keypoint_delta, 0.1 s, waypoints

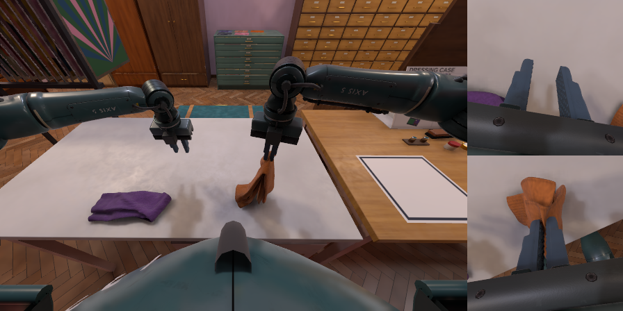R 101 313 311, 0 100 0, 95 0 -30, 5. L -184 372 404, 0 99 17, 100 0 -1, 28. Base. Head 0 45. Camera 1296, 0 71 71, 100 0 0

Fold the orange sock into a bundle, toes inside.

R521516491504500496494500499 L501500500500501500500500500 B500500500
